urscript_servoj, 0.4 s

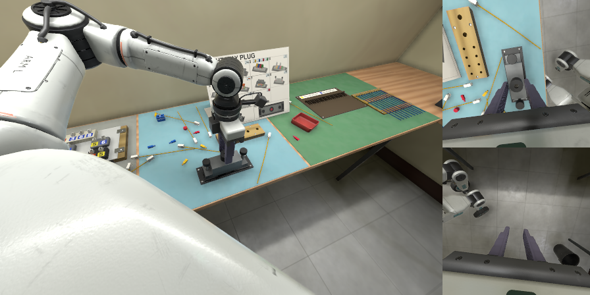R joints 99 86 -88 115 -85 100 -19, 360 -420 147, 0 0 -100, 74 -67 0, 38. L joints 107 46 -110 116 98 -78 28, 404 188 89, 0 0 -100, -63 -78 0, 45. Torso joints 283. Base. Head 31 50. Camera 136 40 486, 55 34 -76, 52 -85 0
servoj([1.7321, 1.4946, -1.5405, 2.0029, -1.4806, 1.7381, -0.3245]) # right
rq_move(179) # right
servoj([1.8756, 0.7994, -1.9261, 2.0239, 1.7018, -1.3610, 0.4912]) # left
rq_move(166) # left
set_torso([0.283])
set_base([0.000, 0.000, 0.0000])
set_head([0.5486, 0.8696])

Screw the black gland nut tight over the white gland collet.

servoj([1.7347, 1.4935, -1.5383, 2.0016, -1.4784, 1.7420, -0.3241]) # right
servoj([1.9126, 0.7864, -1.9675, 2.0208, 1.7226, -1.3387, 1.3333]) # left
set_torso([0.282])
set_base([0.000, 0.000, -0.0002])
set_head([0.5471, 0.8697])
